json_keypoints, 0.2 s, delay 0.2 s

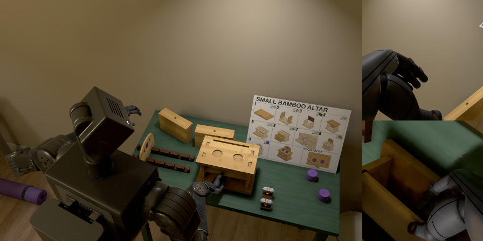R 529 -151 80, 100 -6 6, 5 -21 -98, 20, tips 12 23 105, 17 56 106, 3 55 105, -10 55 102, -23 54 92. L 510 272 264, 66 -24 -71, -67 24 -70, 43, tips 12 -11 104, 18 -67 105, 3 -67 105, -10 -67 102, -24 -69 92. Base. Camera -316 -509 1342, 59 39 -70, 50 -86 -6
{"right": {"points": [409.7, -144.6, 72.3, 528.3, -147.1, 99.3, 530.3, -155.6, 60.0], "thumb": [12.3, 23.1, 104.6], "index": [17.1, 56.4, 105.5], "middle": [3.2, 55.4, 105.2], "ring": [-10.2, 55.1, 102.2], "little": [-23.2, 54.5, 91.8]}, "left": {"points": [431.0, 300.9, 349.6, 489.3, 279.5, 242.2, 531.3, 264.5, 286.4], "thumb": [12.3, -11.3, 104.0], "index": [17.8, -66.8, 105.1], "middle": [2.9, -66.6, 104.9], "ring": [-10.4, -67.2, 102.0], "little": [-23.5, -68.6, 91.9]}, "base": [0.0, 0.0, 0.000]}

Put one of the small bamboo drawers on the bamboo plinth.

{"right": {"points": [388.9, -146.0, 71.1, 507.3, -148.6, 99.6, 509.6, -157.3, 58.9], "thumb": [12.4, 22.0, 104.6], "index": [17.1, 57.3, 105.5], "middle": [3.2, 56.4, 105.3], "ring": [-10.2, 56.6, 102.2], "little": [-23.3, 58.4, 91.8]}, "left": {"points": [431.0, 300.7, 349.6, 489.2, 279.6, 242.1, 531.5, 264.5, 286.5], "thumb": [12.5, -11.2, 104.0], "middle": [2.9, -66.7, 104.8], "ring": [-10.4, -67.3, 102.0], "little": [-23.6, -68.8, 91.9]}}
